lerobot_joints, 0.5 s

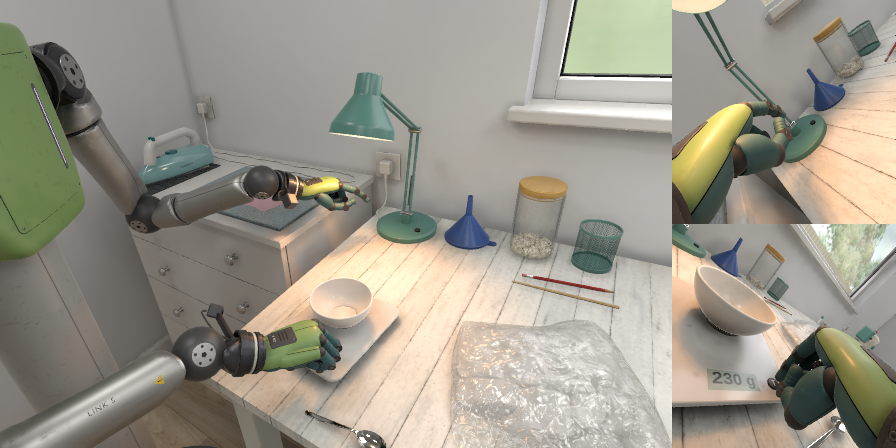R joints -3 24 -30 107 -16 -31 39, 506 -122 785, 47 12 -87, 84 22 49, 0, tips 22 44 81, 17 51 122, 6 44 75, -10 40 67, -22 38 60. L joints 7 15 -15 107 -24 -56 44, 592 250 872, 46 14 -88, -84 -27 -48, 0, tips 33 -78 95, 29 -110 121, 5 -41 64, -10 -38 58, -22 -38 55. Camera 502 -595 1306, 7 88 -48, 99 -12 -7
{"right_j1.pos": -3.2, "right_j2.pos": 24.1, "right_j3.pos": -29.7, "right_j4.pos": 106.5, "right_j5.pos": -15.9, "right_j6.pos": -30.8, "right_j7.pos": 38.8, "right_grip.pos": 0, "right_thumb_x.pos": 21.6, "right_thumb_y.pos": 43.9, "right_thumb_z.pos": 80.8, "right_index_x.pos": 17.0, "right_index_y.pos": 51.1, "right_index_z.pos": 122.2, "right_middle_x.pos": 6.1, "right_middle_y.pos": 43.8, "right_middle_z.pos": 74.7, "right_ring_x.pos": -9.7, "right_ring_y.pos": 39.9, "right_ring_z.pos": 66.6, "right_little_x.pos": -22.2, "right_little_y.pos": 38.4, "right_little_z.pos": 59.8, "left_j1.pos": 6.8, "left_j2.pos": 14.7, "left_j3.pos": -15.0, "left_j4.pos": 106.7, "left_j5.pos": -24.1, "left_j6.pos": -56.4, "left_j7.pos": 43.5, "left_grip.pos": 0, "left_thumb_x.pos": 32.8, "left_thumb_y.pos": -78.0, "left_thumb_z.pos": 94.7, "left_index_x.pos": 29.3, "left_index_y.pos": -109.9, "left_index_z.pos": 121.1, "left_middle_x.pos": 5.4, "left_middle_y.pos": -40.5, "left_middle_z.pos": 63.6, "left_ring_x.pos": -10.0, "left_ring_y.pos": -37.8, "left_ring_z.pos": 58.4, "left_little_x.pos": -22.2, "left_little_y.pos": -37.7, "left_little_z.pos": 54.8}

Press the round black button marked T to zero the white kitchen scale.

{"right_j1.pos": -2.9, "right_j2.pos": 23.8, "right_j3.pos": -30.3, "right_j4.pos": 104.2, "right_j5.pos": -15.5, "right_j6.pos": -30.7, "right_j7.pos": 38.4, "right_grip.pos": 0, "right_thumb_x.pos": 21.5, "right_thumb_y.pos": 44.0, "right_thumb_z.pos": 80.9, "right_index_x.pos": 14.5, "right_index_y.pos": 51.3, "right_index_z.pos": 122.1, "right_middle_x.pos": 6.1, "right_middle_y.pos": 43.4, "right_middle_z.pos": 74.9, "right_ring_x.pos": -9.7, "right_ring_y.pos": 39.9, "right_ring_z.pos": 66.5, "right_little_x.pos": -22.0, "right_little_y.pos": 38.3, "right_little_z.pos": 60.4, "left_j1.pos": 6.8, "left_j2.pos": 14.7, "left_j3.pos": -15.0, "left_j4.pos": 106.6, "left_j5.pos": -24.1, "left_j6.pos": -56.3, "left_j7.pos": 43.5, "left_grip.pos": 0, "left_thumb_x.pos": 32.9, "left_thumb_y.pos": -78.0, "left_thumb_z.pos": 95.0, "left_index_x.pos": 29.2, "left_index_y.pos": -109.9, "left_index_z.pos": 121.0, "left_middle_x.pos": 5.4, "left_middle_y.pos": -40.6, "left_middle_z.pos": 63.6, "left_ring_x.pos": -10.0, "left_ring_y.pos": -37.8, "left_ring_z.pos": 58.3, "left_little_x.pos": -21.9, "left_little_y.pos": -37.6, "left_little_z.pos": 55.0}
